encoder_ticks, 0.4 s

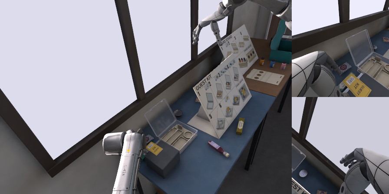R joints 66 87 -30 99 -94 87 -151, 576 -382 420, 0 0 -100, 100 0 0, 104, tips 9 -10 133, 25 112 135, 7 113 135, -11 113 131. L joints 57 51 -59 102 80 -50 37, 661 92 110, -30 -37 -88, -86 50 8, 34, tips 13 -15 134, 16 -85 136, 6 -47 80, -11 -44 71. Torso joints 665. Base. Camera 234 458 780, 56 -58 -59, -78 -60 -15
2796,3043,1702,3172,973,3036,325,104,9,-10,133,25,112,135,7,113,135,-11,113,131,2699,2628,1381,3209,2953,1481,2472,34,13,-15,134,16,-85,136,6,-47,80,-11,-44,71,665,0,0,2048

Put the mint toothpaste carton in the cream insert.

2796,3043,1702,3173,974,3037,326,104,9,-10,133,25,112,135,7,113,135,-11,113,131,2673,2587,1400,3071,3085,1496,2272,28,13,-20,134,16,-79,135,6,-47,80,-11,-43,72,666,0,0,2048
